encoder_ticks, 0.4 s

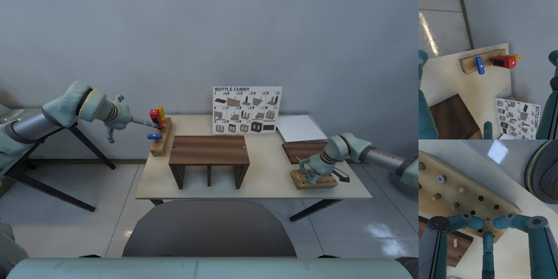R joints 60 71 -84 92 -124 80 87, 417 -481 61, 0 0 -100, -6 100 0, 20, tips 0 -18 132, 16 9 132, -16 9 132. L joints 71 61 -62 127 -163 112 44, 528 318 310, 60 10 -79, 72 35 59, 142, tips 0 101 134, 88 -51 134, -87 -51 134. Torso joints 398. Base. Head 0 49. Camera 103 -1 690, 66 0 -75, 0 -100 0
2727,2857,1088,3097,640,2954,3039,20,0,-18,132,16,9,132,-16,9,132,2852,2737,1348,3488,193,3321,2554,142,0,101,134,88,-51,134,-87,-51,134,398,0,0,2048,2049,2603

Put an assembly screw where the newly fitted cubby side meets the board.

2705,2844,1088,3078,641,2926,3046,20,0,-18,132,16,9,132,-16,9,132,2852,2737,1348,3488,193,3321,2554,142,0,102,133,88,-51,134,-88,-51,134,398,0,0,2048,2049,2603
